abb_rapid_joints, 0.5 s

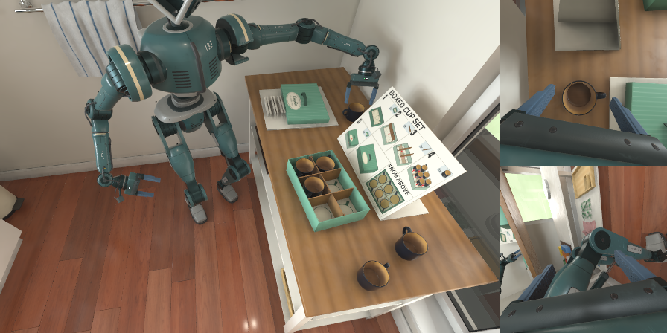R joints -47 23 20 79 -71 72 -46, 105 -315 608, 40 77 -50, -17 -47 -86, 110. L joints 71 80 -80 50 -65 75 -77, 428 645 883, 29 -25 -92, -67 -75 -1, 102. Torso joints 367. Base. Camera 918 -335 1616, -50 36 -78, 58 81 0
T_ROB_R: MoveAbsJ [-46.6,22.5,19.8,79.0,-70.9,72.4,-46.1], vmax, fine, tool0;
T_ROB_R: g_MoveTo 110.0;
T_ROB_L: MoveAbsJ [71.0,79.8,-80.0,50.2,-65.0,74.7,-76.7], vmax, fine, tool0;
T_ROB_L: g_MoveTo 101.9;
Set_torso [366.6];
Set_base [0.0,0.0,0.0];

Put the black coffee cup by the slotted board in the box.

T_ROB_L: MoveAbsJ [76.1,71.3,-80.9,40.7,-77.6,86.8,-106.7], vmax, fine, tool0;
T_ROB_L: g_MoveTo 104.9;
